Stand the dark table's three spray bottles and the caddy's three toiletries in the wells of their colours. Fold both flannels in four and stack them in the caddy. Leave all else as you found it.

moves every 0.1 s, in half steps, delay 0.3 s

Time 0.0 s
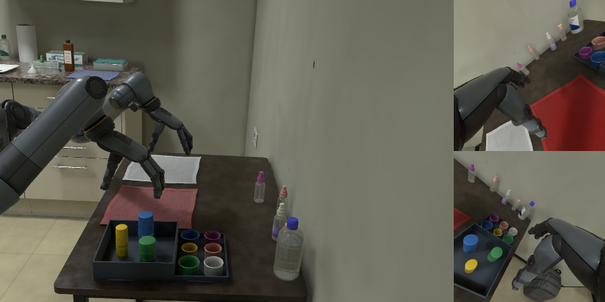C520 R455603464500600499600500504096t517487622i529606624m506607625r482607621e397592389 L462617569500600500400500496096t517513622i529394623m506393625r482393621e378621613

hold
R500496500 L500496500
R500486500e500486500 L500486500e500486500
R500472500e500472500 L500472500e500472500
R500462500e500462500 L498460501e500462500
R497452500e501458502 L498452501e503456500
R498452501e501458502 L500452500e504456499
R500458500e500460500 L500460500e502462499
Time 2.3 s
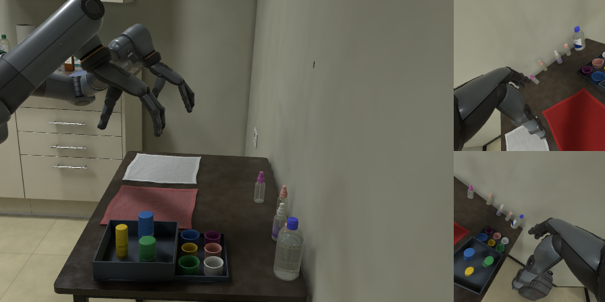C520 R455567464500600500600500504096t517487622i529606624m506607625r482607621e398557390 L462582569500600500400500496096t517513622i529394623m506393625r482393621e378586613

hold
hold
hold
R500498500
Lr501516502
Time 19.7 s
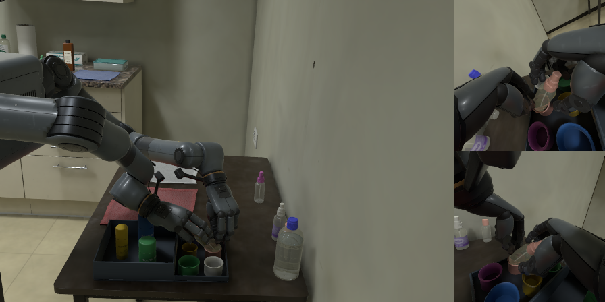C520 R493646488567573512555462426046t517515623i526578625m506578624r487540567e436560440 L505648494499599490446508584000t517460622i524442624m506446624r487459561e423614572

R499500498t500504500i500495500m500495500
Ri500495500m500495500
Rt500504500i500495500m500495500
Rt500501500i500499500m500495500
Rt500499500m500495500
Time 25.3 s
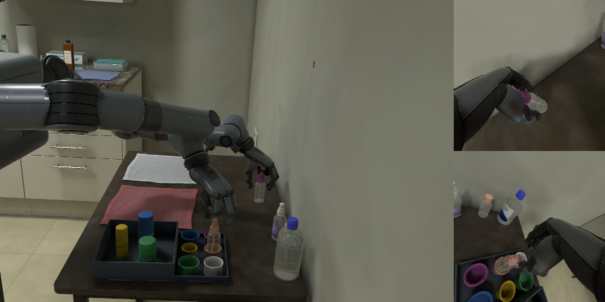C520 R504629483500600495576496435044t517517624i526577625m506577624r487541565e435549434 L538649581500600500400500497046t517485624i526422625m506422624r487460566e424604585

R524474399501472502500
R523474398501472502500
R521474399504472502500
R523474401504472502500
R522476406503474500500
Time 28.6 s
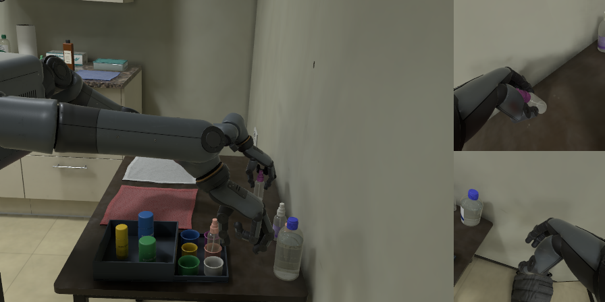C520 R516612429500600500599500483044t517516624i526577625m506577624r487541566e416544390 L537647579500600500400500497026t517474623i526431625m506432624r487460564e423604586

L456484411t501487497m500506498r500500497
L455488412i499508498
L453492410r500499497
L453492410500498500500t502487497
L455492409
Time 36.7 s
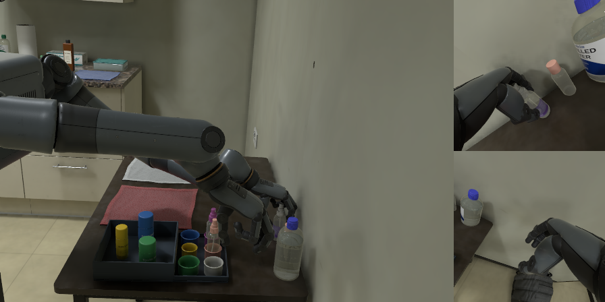C520 R516612429500600500599500483044t517516624i526577625m506577624r487541566e416544390 L548650523526597501404526497036t517480624i526427625m506428625r487459567e431610562

L500496500t500496499i500503499m500501499
L498480497t501489499i499506499m500501499r500500499
L493462493t501487499i499507499m500502499r500500497
L475444479t501489498m500503499
L455434458m500504499r500500497
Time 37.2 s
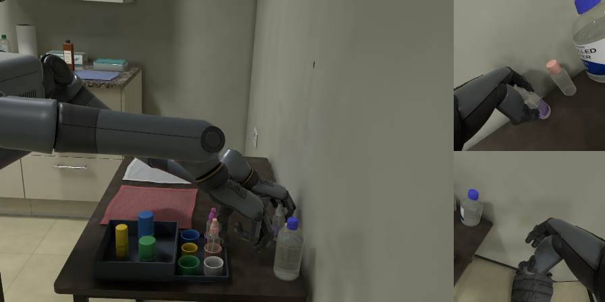C520 R516612429500600500599500483044t517516624i526577625m506577624r487541566e416544390 L548649523526597501404526497032t517480623i526430625m506433625r487459567e431610562

L440444440t501489498r500500497
L429460428500498503500t501488497i499508498m500505498
L424472421t501487497m500505498r500500497e487518482
L424478421500498500500t501486497r500500497e488516479
L424478421500498500500
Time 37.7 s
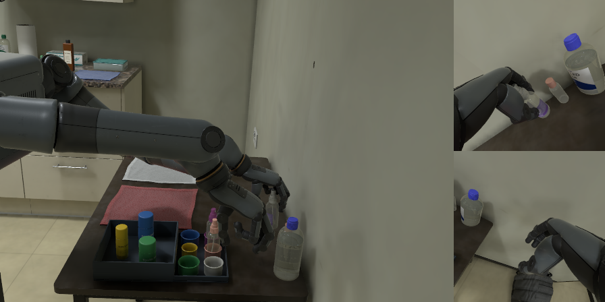C520 R516612429500600500599500483044t517516624i526577625m506577624r487541566e416544390 L539635515527596501404527497030t517478623i526430625m506432624r487459563e429612563

L422478421t502486497r500499497
L422482421
L424490421500498500500
L433514430
L445536443r500499499e484514474
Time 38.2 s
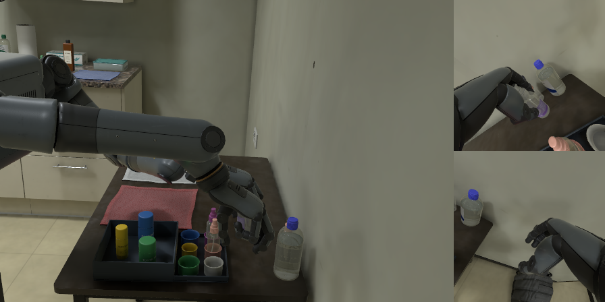C520 R516612429500600500599500483044t517516624i526577625m506577624r487541566e416544390 L518628493526597501404526496029t516477623i526431625m506433624r487459559e425617556

L467544467e487510489
L486540488e489508498
L496524498500500503500e494504499
hold
hold
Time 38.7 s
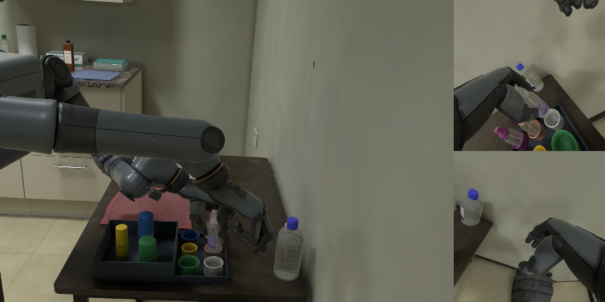C520 R516612428500600500599500483044t517516624i526577625m506577624r487541566e416544390 L503632477526596502404526495029t516477623i526431625m506433624r487458557e421621548

L504514502498500501500
L508528504496500501500
L505538504496500501500
L501540502498500501500
L500536500
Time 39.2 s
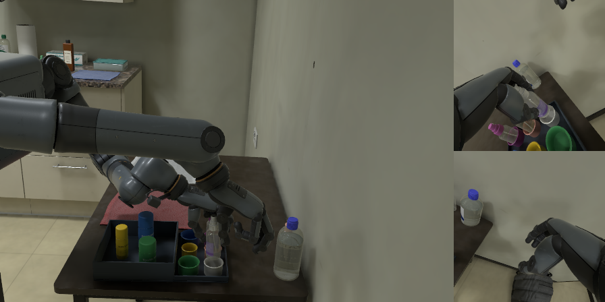C520 R516612429500600500599500483044t517516624i526577625m506577624r487541566e416544390 L502638476525597501403525494029t516477623i526431625m506433624r486457556e420621548

L500528500
L500518500
hold
hold
L498500501t502490498i499506498m500503499
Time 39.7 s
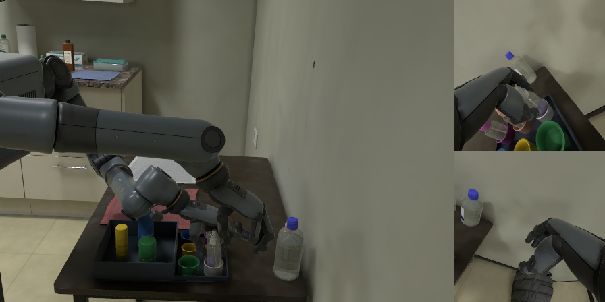C520 R516612429500600500599500483044t517516624i526577625m506577624r487541566e416544390 L503647477524597500403524494029t516477623i526431625m506433624r486457556e417623549

L500498500t501497500i500502500m500501500
L500498500t500501500i500499500m500499500
Lt500501500i500499500m500499500
L500498500t500501500i500498500m500498500
L500494500t500502500i500498500m500497500
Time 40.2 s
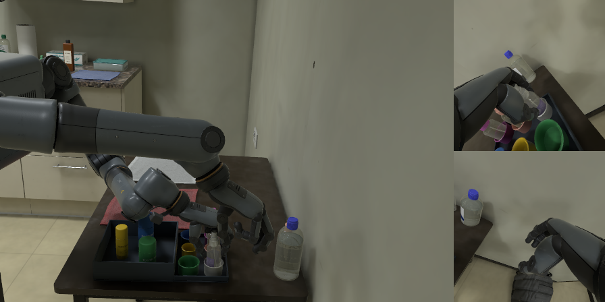C520 R516612429500600500599500483044t517516624i526577625m506577624r487541566e416544390 L503648477524597500403524494030t517478623i526431625m506432624r486457556e417623549

L500482500t500505500i501493500m500493500r500501502
R497500502 L498468504t500505500m500493500r500501505
R487502509500502500500 L494444516501502502500t500503500i500496500r500503506e512492514
R476506517500506500500 L490424531501504502500r500502506
R457512536500510500500 L483430556501510504500r500501505
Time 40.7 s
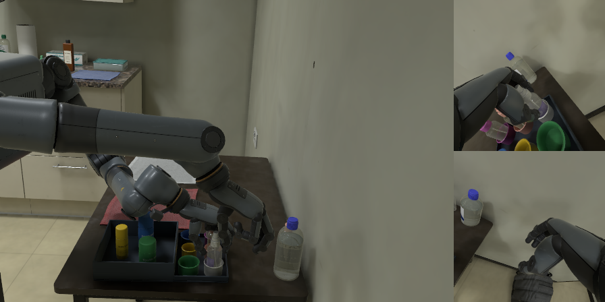C520 R516612429500600500599500483044t517516624i526577625m506577624r487541566e416544390 L503645477524597499403524494039t517482624i526425625m506427624r487458557e418623549

R437518550500514500500 L477450578501514509500r500500504
R426520558500516500500 L472472591501514509500
R422520560500516503500 L471486597503514508500
R422524560500518503500 L471494597504516509500e459494583
R422524560500518500500 L471496597503516510500e456488583
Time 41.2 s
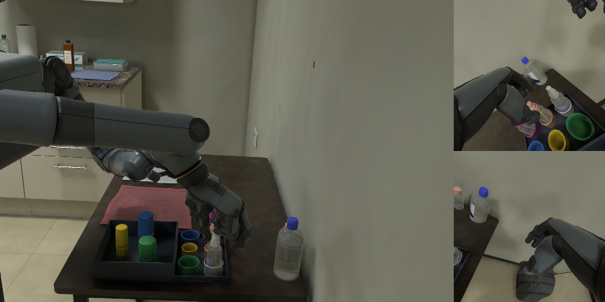C520 R504615437500600500597500475044t517516624i526577625m506577624r487541566e414541389 L498629491520598498402520502044t517484624i526423625m506423624r487460566e417622558

R422524560500516500500 L471496597501516509500
R422522560500516503500 L471496597503516508500
R422520560500518503500 L471496597503516508500
R424522562500518500500 L471496597503516510500
R425524560500516500500 L471496597503516510500
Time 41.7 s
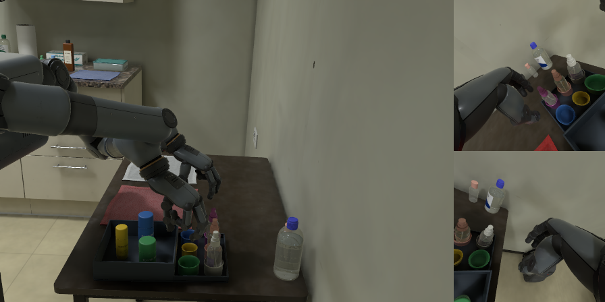C520 R485621453501600500592500461044t517516624i526577625m506577624r487541566e416539393 L491628515513599498402513516044t517484624i526423625m506423624r487460566e405621581

R424524559501516502500 L471496597503514508500
R422522560501518502500 L471496594503514508500
R421522558498518501500 L473496586501514509500
R426522558498516501500 L480498566502510506500
R432520553501514502500 L487500541501506504500
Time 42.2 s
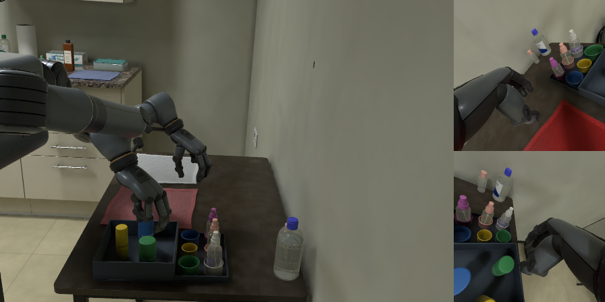C520 R462628471500600501584500445044t517516624i526577625m506577624r487541566e425541404 L481626545504600499406504533044t517484624i526423625m506423624r487460566e388614598

R449516539501512502500 L494500519
R469510522 L499498506501500502500
R485504510500502500500
hold
hold
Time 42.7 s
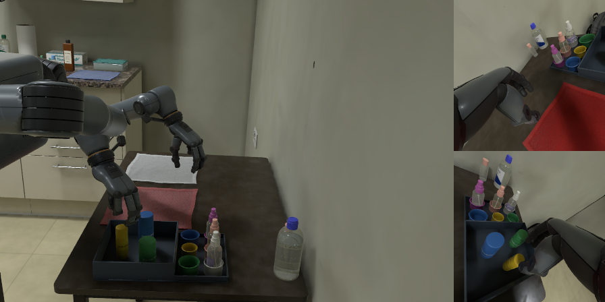C520 R444633485500600500575500434044t517516624i526577625m506577624r487541566e433548420 L477626558500600499408500540044t517484624i526423625m506423624r487460566e379609603

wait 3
R502500499
hold
hold
R499500498
hold
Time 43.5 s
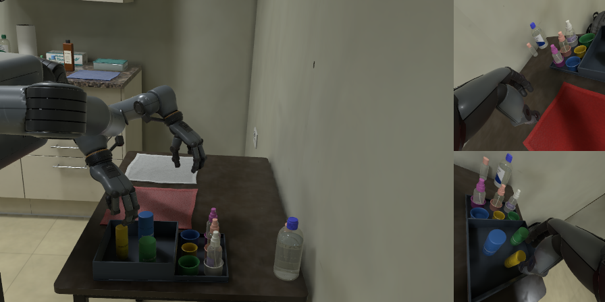C520 R443633485500600500575500434044t517516624i526577625m506577624r487541566e433549422 L477626557500600500408500540044t517484624i526423625m506423624r487460566e379609603

R500502500
R500508500
R498518501
R498532501
R497542500500502500500
R497536500
R500524500500500500500
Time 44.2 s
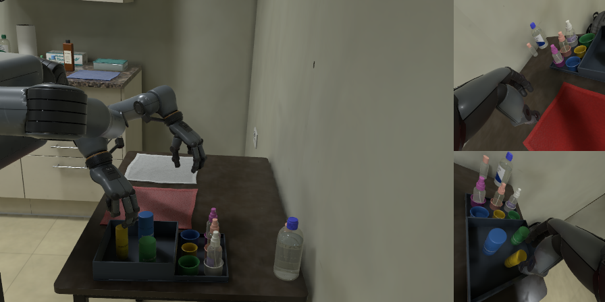C520 R443635485500600500575500434044t517516624i526577625m506577624r487541566e434550423 L477626557500600500408500540044t517484624i526423625m506423624r487460566e379609603

R500512500
hold
hold
R500500500t500503500i500497500m500498500
R500502500t500506500i499495500m500495500
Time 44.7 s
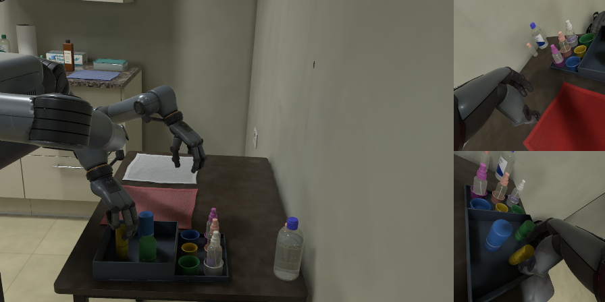C520 R443643485500600500575500434044t517516624i526577625m506577624r487541566e434555425 L477626557500600500408500540044t517484624i526423625m506423624r487460566e379609603

Ri499495500
Rt500505500i499495500m500495500
Rt500504500i499494500m500495500
Rt500504500i499494500
Rt500504500i499494500m500495500
Rt500505500i499494500m500495500
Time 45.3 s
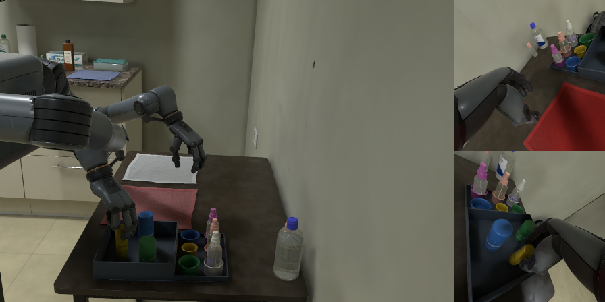C520 R443643485500600500575500434033t517522624i526571625m506572624r487541566e434555425 L477626557500600500408500540044t517484624i526423625m506423624r487460566e379609603

Rt500500499i500499500
R500494500m500495500
R500480500m500495500
R502462499t500503500i500496499m500500499
R506434501t501509499i499494499m500499499r500500499
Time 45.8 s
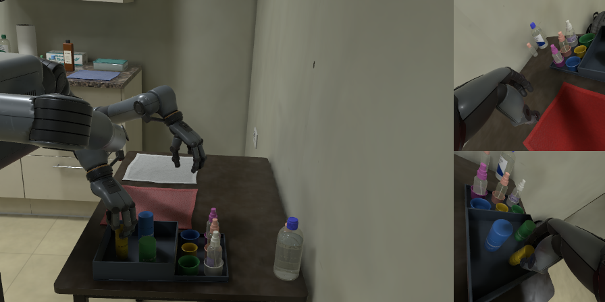C520 R443643485500600500575500434025t516524624i525566625m506565624r487541566e434555425 L477626557500600500408500540044t517484624i526423625m506423624r487460566e379609603

R516410501t501510499r500500497
R534406503t501510498m500497499
R556418507t501511498i499493498m500496499r500500497
R582450508t501511497m500495498r500500497
R599486508t501512497i499491497
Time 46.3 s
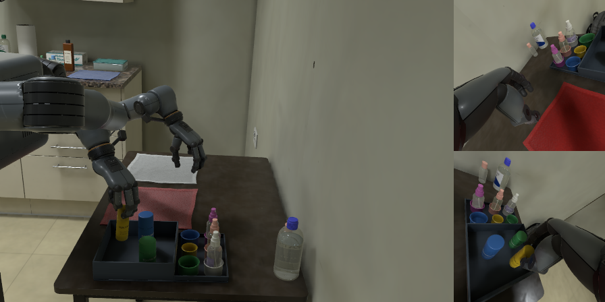C520 R445629485500600500575500433023t517525624i525565625m506564624r487541565e433547422 L477626557500600500408500540044t517484624i526423625m506423624r487460566e379609603

R603516510t501513497m500495498r500500497
R600534510r500500497
R595546509
R583552507502498499500t502513497r500501497
R558548505
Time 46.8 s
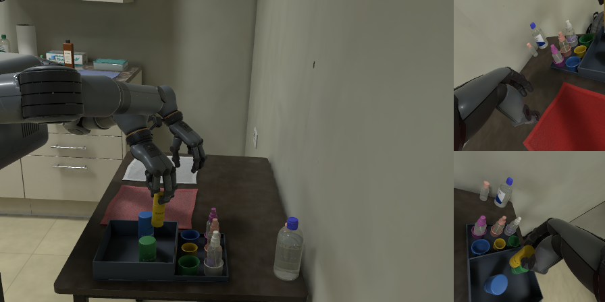C520 R467619487499600500575500433022t516525623i525565625m506563624r487541561e432542422 L477626557500600500408500540044t517484624i526423625m506423624r487460566e379609603

R530538504
R510522500
Rr500501499 L497500500
hold
hold
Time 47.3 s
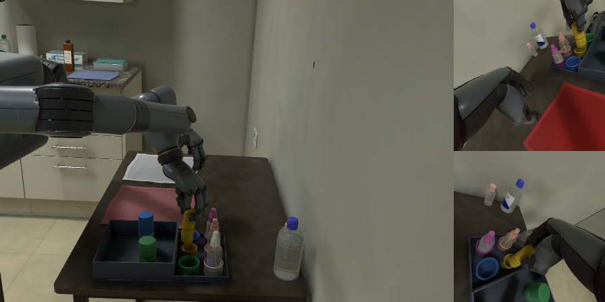C520 R486631489499600500575501434022t516525623i525565625m506563624r487542557e435551429 L477626557500600500408500540044t517484624i526423625m506423624r487460566e379609603

R500504500501500494500
R500510500503500490500
R499518498503500490500
R499524498501500492500
R500532500
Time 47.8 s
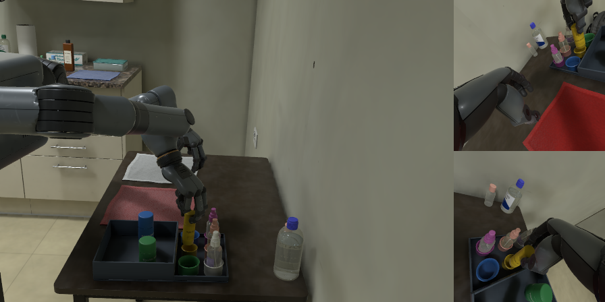C520 R486632489502600501575499434022t516525623i525565625m506563624r486543556e435551429 L477626557500600500408500540044t517484624i526423625m506423624r487460566e379609603

R500534500
R500532500
R500526500
R499514498
hold
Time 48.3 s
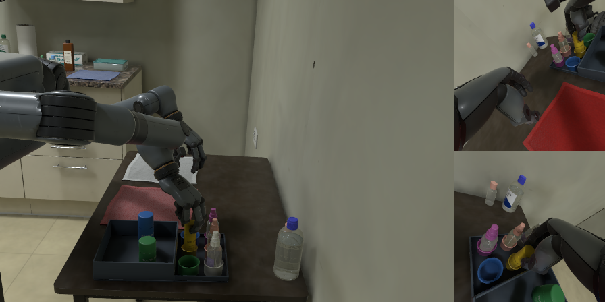C520 R487640489507600502575496434022t516525623i525565625m506563624r486543556e435555430 L477626557500600500408500540044t517484624i526423625m506423624r487460566e379609603

R498500501
hold
hold
hold
Rt501507499i500496499m500498499
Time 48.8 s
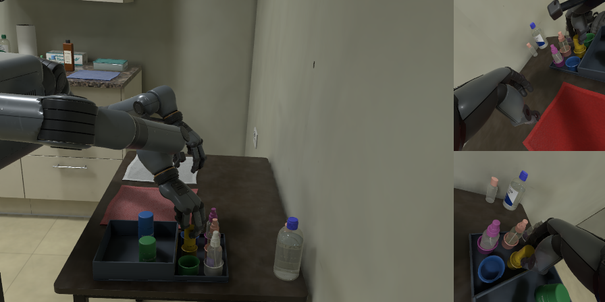C520 R486643489507600502575496434022t516525623i525565625m506563624r486543556e435556430 L477626557500600500408500540044t517484624i526423625m506423624r487460566e379609603

R500498500t501500500i500499500m500499500
Rt500499500i500501500m500501500
Rt500499500i500502500m500502500
R500498500t500498500i500502500m500503500
R499494498t500498500i500503500m500503500
R492484496t500492500i501509500m500510500r500499504
R480476489t500488500i501514500m500515500r500499505
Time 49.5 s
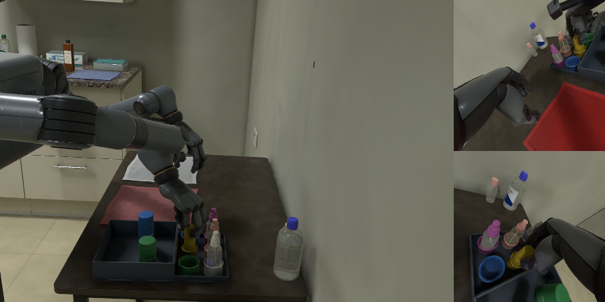C520 R486643489507600502575496434026t516523624i525567625m506565624r486543556e435556430 L477626557500600500408500540044t517484624i526423625m506423624r487460566e379609603

R454472474500502503500i501513500m500514500r500500506
R428476461500502507500r500499506
R415484453499500508500m500504500r500499505
R416494454496500508500r500499504
R434498466497500507500t501500500
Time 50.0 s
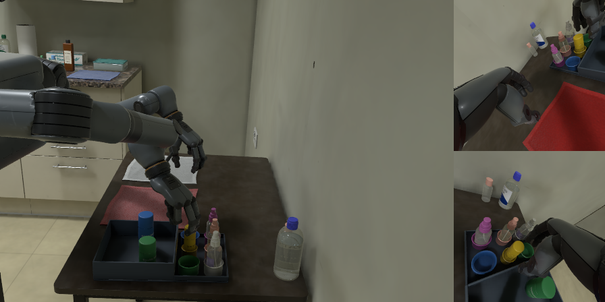C520 R479637485506600502575497434052t516512624i527581625m506581624r487542562e434552426 L477626558500600500408500540044t517484624i526423625m506423624r487460566e379609603

R458498479
R479500488
hold
hold
R500500500498500501500
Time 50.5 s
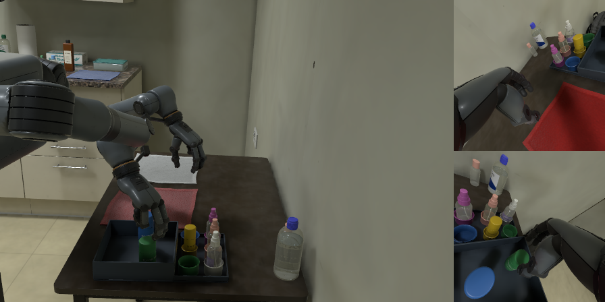C520 R462635476501600501575500434056t517511624i527582625m506583624r487541566e431547414 L477626557500600500408500540044t517484624i526423625m506423624r487460566e379609603

hold
hold
R500508500
R500518500
R500534500500500503500
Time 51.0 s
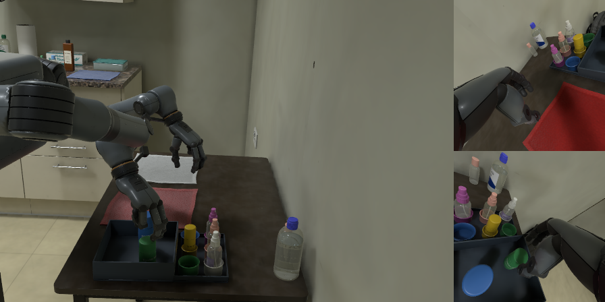C520 R461636476500600500575500434056t517511624i527582625m506583624r487541566e431547414 L477626557500600500408500540044t517484624i526423625m506423624r487460566e379609603

R500542500
R500536500
R500524500
hold
R500502500
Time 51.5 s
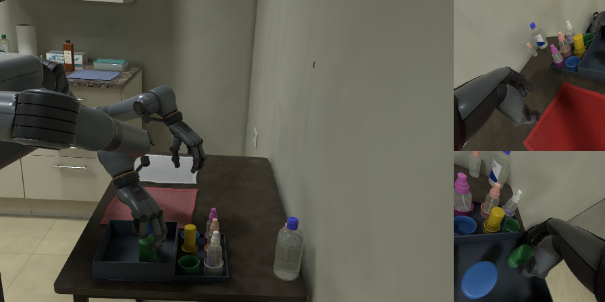C520 R461643476499600500575501434056t517511624i527582625m506583624r487541566e432551416 L477626557500600500408500540044t517484624i526423625m506423624r487460566e379609603

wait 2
R500500500t500503500i500497500m500497500
R500502500t500505500i500495500m500495500
hold
Rt500504500i500495500m500495500
Rt500504500i499494500m500495500
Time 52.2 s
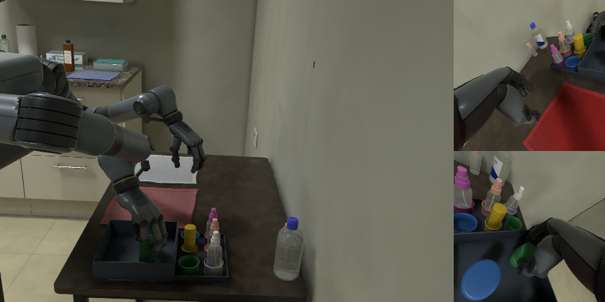C520 R462646476499600500575501434053t517512624i527581625m506582624r487541566e432553417 L477626557500600500408500540044t517484624i526423625m506423624r487460566e379609603

Rt500504500i499494500m500495500
Rt500504500i499494500m500495500
Rt500504500i499494500m500495500
R499498498t500499500i500499499m500495500
R499494498t500502499i500497499m500499500
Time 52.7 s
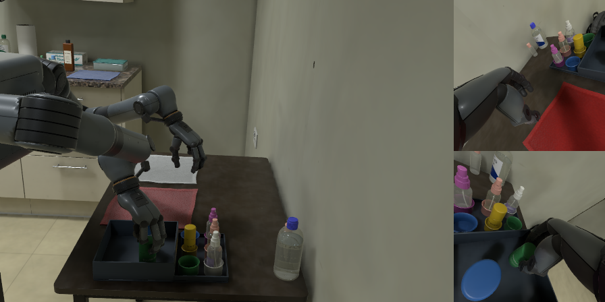C520 R462646476499600500575501434039t517518624i526573625m506574624r487541566e432553417 L477626557500600500408500540044t517484624i526423625m506423624r487460566e379609603

R500482500t500508499i500496499m500499499r500500499
R503466500t501514498i499494499m500497499r500500497
R512440499500504500500t501515498i499493499m500495499
R528420498499510498500i499491498m500494498r500500497
R557432497499518498500r500500497
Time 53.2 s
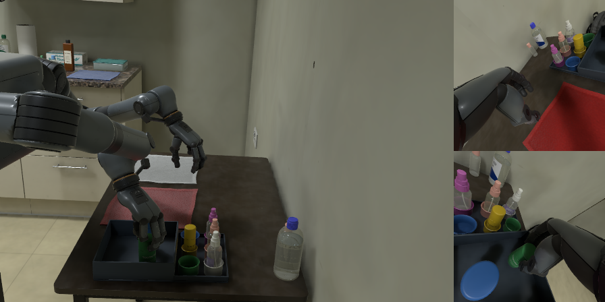C520 R462644476499600500575500434037t517518623i526571625m506571625r487541566e432552416 L477626557500600500408500540044t517484624i526423625m506423624r487460566e379609603

R583460495500522500500
R593492493500526500500t501514497r500500497
R589518493500526500500
R558530495500518500500r500500497
R526530499
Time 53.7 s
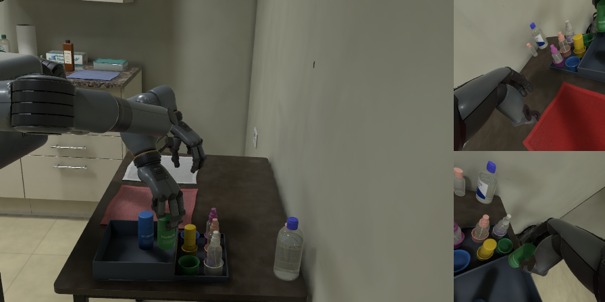C520 R476628475500600500564500423035t517519624i526570625m506571624r487541561e431545417 L477626557500600500408500540044t517484624i526423625m506423624r487460566e379609603

R507518500500502497500
Rt502514498r500501498
R499502498
hold
hold
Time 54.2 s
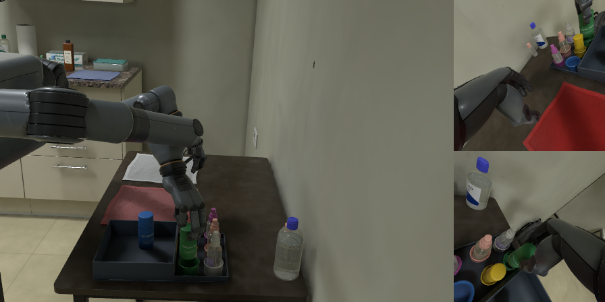C520 R487634474500600500555500416035t516519623i526570625m506571624r487541558e434552423 L477626557500600500408500540044t517484624i526423625m506423624r487460566e379609603

hold
R500514500
R503530500
R503538500
R503538500
R500536500
